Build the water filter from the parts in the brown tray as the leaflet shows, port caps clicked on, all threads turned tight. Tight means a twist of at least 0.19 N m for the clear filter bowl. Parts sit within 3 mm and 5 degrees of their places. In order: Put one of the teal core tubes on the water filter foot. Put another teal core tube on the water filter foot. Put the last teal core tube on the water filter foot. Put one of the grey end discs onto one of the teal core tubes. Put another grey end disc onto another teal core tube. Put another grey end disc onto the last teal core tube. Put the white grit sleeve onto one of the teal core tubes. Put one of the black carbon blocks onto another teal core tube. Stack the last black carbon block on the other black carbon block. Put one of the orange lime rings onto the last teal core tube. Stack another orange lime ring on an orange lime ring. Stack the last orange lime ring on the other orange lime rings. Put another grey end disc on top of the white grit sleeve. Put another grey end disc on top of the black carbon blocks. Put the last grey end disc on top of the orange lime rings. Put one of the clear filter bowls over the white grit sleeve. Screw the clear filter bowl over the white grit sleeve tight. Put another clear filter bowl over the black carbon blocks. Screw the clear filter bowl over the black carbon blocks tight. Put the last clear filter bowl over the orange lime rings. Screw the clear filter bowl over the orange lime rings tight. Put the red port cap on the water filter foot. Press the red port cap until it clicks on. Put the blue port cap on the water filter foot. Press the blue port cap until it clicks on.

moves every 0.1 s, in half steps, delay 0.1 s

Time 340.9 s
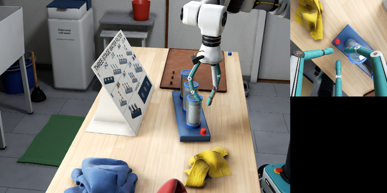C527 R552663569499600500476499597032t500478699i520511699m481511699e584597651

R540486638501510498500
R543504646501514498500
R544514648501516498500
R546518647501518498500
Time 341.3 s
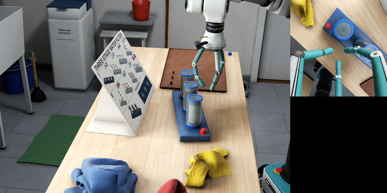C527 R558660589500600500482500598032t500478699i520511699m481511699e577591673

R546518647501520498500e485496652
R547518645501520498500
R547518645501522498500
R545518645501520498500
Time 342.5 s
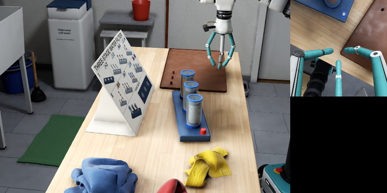C527 R578668653500600500513500599032t500478699i520511699m481511699e586594742

R545518645503520499500e600536637
R545518645503520499500e614538634
R545516645503520499500
R545516645503520499500
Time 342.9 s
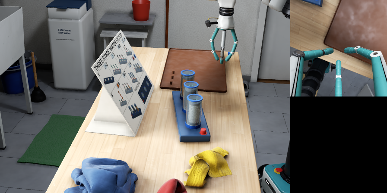C527 R586672679500600500525500597032t500478699i520511699m481511699e601599763

R545518645500520500500
R544518642500522500500
R544518642500522500500
R544518644503522499500
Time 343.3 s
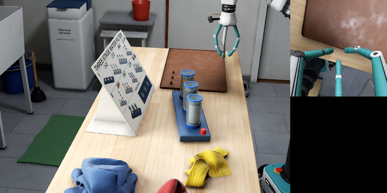C527 R593675701500600499536501593032t500478699i520511699m481511699e623608781

R545518645503520499500
R545518645503520499500e686578540
R545516645503520499500e682578525
R546516643503522499500e676566511
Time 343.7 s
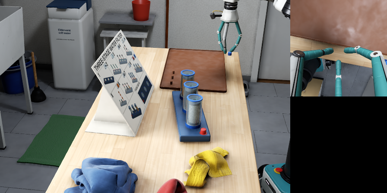C527 R600678724500600499546500589032t500478699i520511699m481511699e651620791

R544518642503520499500e672538500
R545518645503520499500
R545516645502518501500
R545518646502518501500e648462476
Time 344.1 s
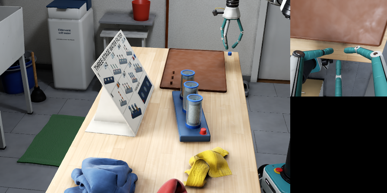C527 R607681746501600499555500583032t500478699i520511699m481511699e677628791

R543524639502514501500e627454473
R539532630503510499500e604458475
R532542603e574482479
R523552575502504501500e550498483
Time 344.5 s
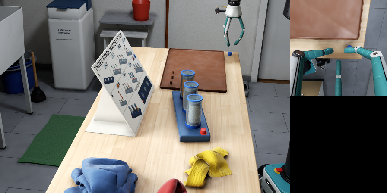C527 R613684764501600499561500579032t500478699i520511699m481511699e698623787

R516552542e532504488
R509542519e514504493
R504526506e503502497
Re503504499
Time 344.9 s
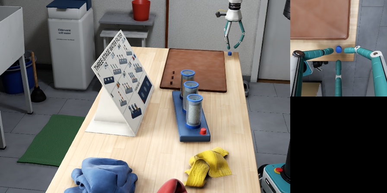C527 R616692774500600500562500578032t500478699i520511699m481511699e704623785

hold
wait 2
R501498498
hold
hold
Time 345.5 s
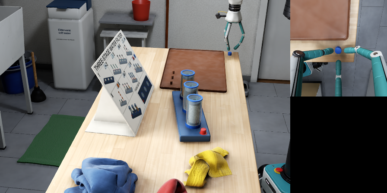C527 R616694774500600500562500578032t500478699i520511699m481511699e704623784

R499496497
hold
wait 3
R502508496
R500518496
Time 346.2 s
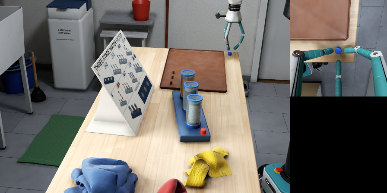C527 R615694774500600500562500578032t500478699i520511699m481511699e704623785

R500530496
R501536498
R501532498
R501526498
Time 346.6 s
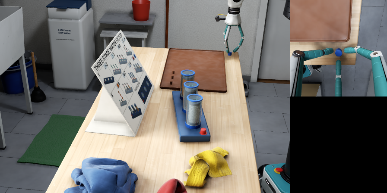C527 R615699774500600500562500578032t500478699i520511699m481511699e704623785

R501514498502500501500
hold
hold
hold
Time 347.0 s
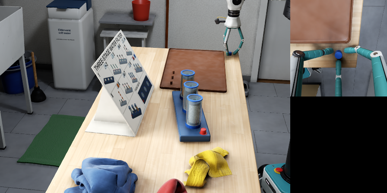C527 R615701774500600500562499578032t500478699i520511699m481511699e704623785

Rt500502500i498499500m502499500
R501498498t500504500i496498500m504498500
hold
Rt500504500i496498500m504498500
Rt500504500i496498500m504498500
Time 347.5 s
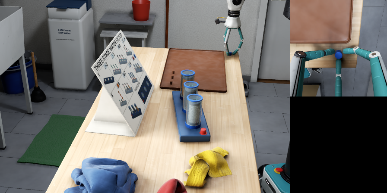C527 R615701774500600501562499578024t500482699i516509699m485509699e704623785

Rt500504500i496498500
Rt500504500i496498500m504498500
Rt500499500i499499500m501499500
Rt500503499i494496498m506496498
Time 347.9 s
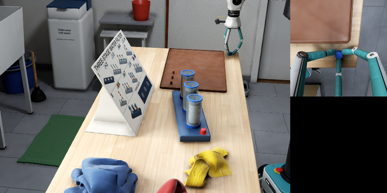C527 R615701774500600501562499578017t500486699i513508700m487508700e704623785

Rt500505498i493496497m507496497
R501496498t500506498
R502482496e498508499
R499466493
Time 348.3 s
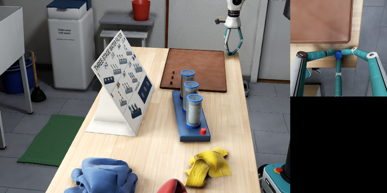C527 R615701774500600501562499578016t500486699i512507699m488507699e704623785

R491448476i494496498
R480440453500502500500
R464444421500506500500e440496521
R449454391500510500500e406496527
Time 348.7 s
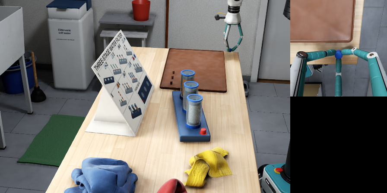C527 R613694770500600500563500578016t500486699i512507699m488507699e702623785

R439468370500514500500e378492529
R435476360500516500500e358490527
R435480355500518500500e345488521
R433482354500520500500e337484510
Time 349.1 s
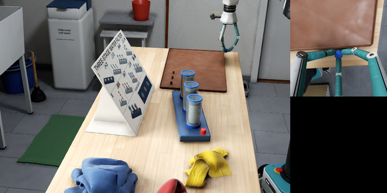C527 R604689752500600501568499573016t500486699i512507699m488507699e686622790

R433484354498520499500e330482500
R433484354497522501500
R435484355497520501500
R435482355499520502500
